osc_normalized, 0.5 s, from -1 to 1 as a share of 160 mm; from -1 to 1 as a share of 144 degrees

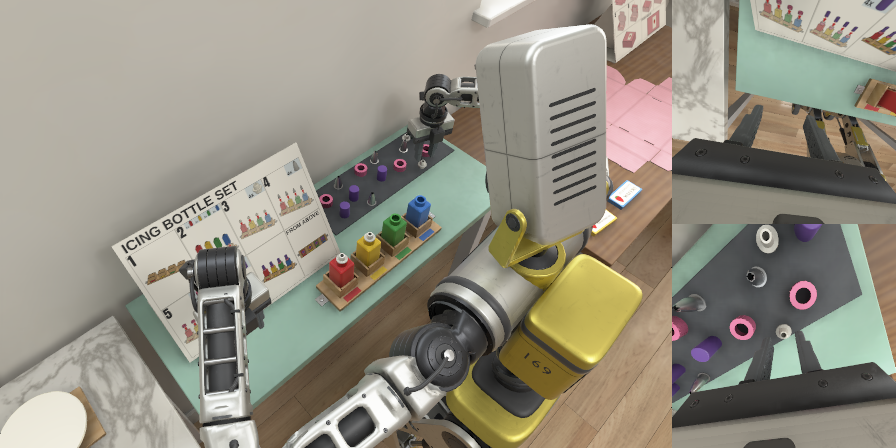R 456 -337 56, 0 0 -100, -39 -92 0, 31. L 320 370 193, 1 0 -100, -5 -100 0, 57. Base. Camera -37 497 947, 43 -43 -79, -70 -71 0

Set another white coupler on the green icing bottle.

[0.007, -0.001, -0.143, 0.000, 0.000, 0.000, 0.43, 0.000, 0.000, 0.000, 0.000, 0.000, 0.000, -0.04, 0.000, 0.000, 0.000]
